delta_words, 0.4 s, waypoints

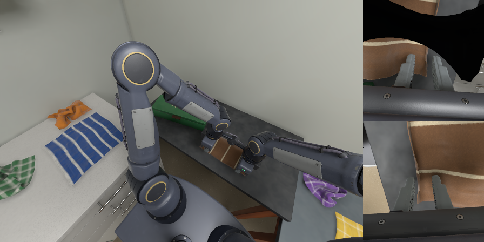R 262 602 201, -1 100 -1, 58 1 82, 25. L 130 585 293, -1 100 0, -56 -1 -83, 25. Base. Camera 629, 0 79 61, 100 0 0

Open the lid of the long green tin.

R left 30 up 40 away 20 tipaway 5 tipleft 2 close 25 L left 30 up 40 away 40 ccw 23 open 43 B500500500
